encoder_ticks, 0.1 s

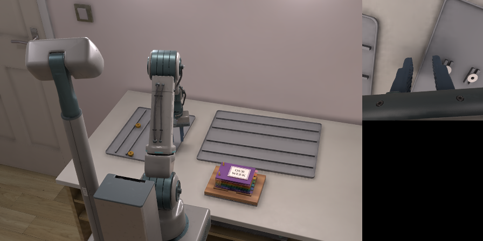R joints -8 32 6 111 -6 38 -2, 520 108 72, -1 -1 -100, -36 93 -1, 28. Torso joints 499. Base. Camera -898 -452 1285, 75 28 -59, 31 -95 -6
1954,2414,2122,3309,1977,2482,2022,28,499,0,0,2048

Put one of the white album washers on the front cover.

1919,2475,2132,3244,1967,2482,2029,28,499,0,0,2048
